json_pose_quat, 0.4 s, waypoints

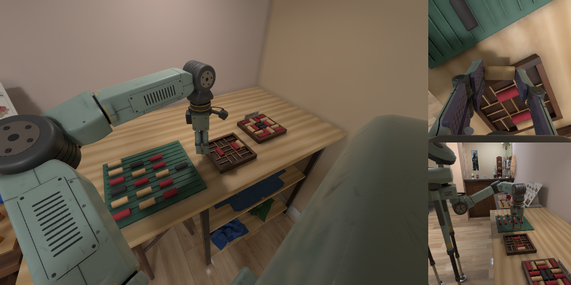R 572 -345 78, 0 0 -100, 73 -68 0, 43. Base. Camera 217 -59 474, 55 -53 -65, -70 -72 0
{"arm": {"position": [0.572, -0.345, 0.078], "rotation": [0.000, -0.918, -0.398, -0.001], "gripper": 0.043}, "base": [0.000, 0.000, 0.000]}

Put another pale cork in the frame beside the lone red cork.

{"arm": {"position": [0.549, -0.377, 0.071], "rotation": [0.002, -0.809, -0.588, -0.002], "gripper": 0.039}}
